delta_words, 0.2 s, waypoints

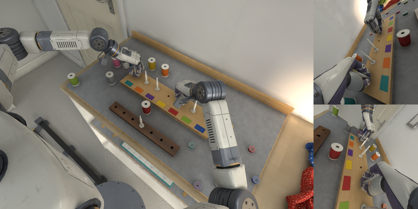R 93 620 444, -3 100 7, -44 -7 90, 0, tips 15 38 124, 23 55 125, 6 51 124, -10 41 59, -22 41 53. L -111 620 604, 9 100 2, -100 9 -2, 0, tips 15 -39 124, 24 -54 126, 6 -54 124, -10 -42 60, -21 -40 55. Camera 672, -1 82 57, 100 2 0

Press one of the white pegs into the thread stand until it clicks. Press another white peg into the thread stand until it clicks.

R right 1 down 20 away 1 tipnear 1t501506498i500497499m500499500r500500501l500499500 L down 20 away 1 tipnear 1 tipleft 1 close 1t501494499i499502499m500501501r500500500l500500499
